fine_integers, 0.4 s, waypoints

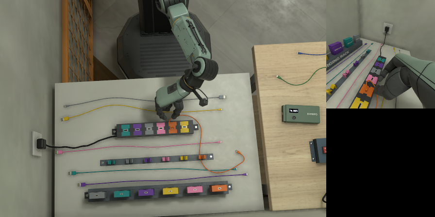R 559 -16 931, 42 1 -91, 0 -100 -1, 6, tips 20 38 149, 21 74 150, 8 53 89, -14 48 80. Base. Camera 799 -56 2269, -20 1 -98, 5 100 0
55859,-1642,93141,-30597,18,-6793,569,1954,3829,14893,2141,7359,15035,812,5258,8937,-1354,4835,7955,0,0,0

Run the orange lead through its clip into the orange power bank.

56095,-1562,92705,-30618,43,-6788,527,1971,3836,14895,2154,7379,15038,801,5265,8892,-1331,4844,7937,17,0,1
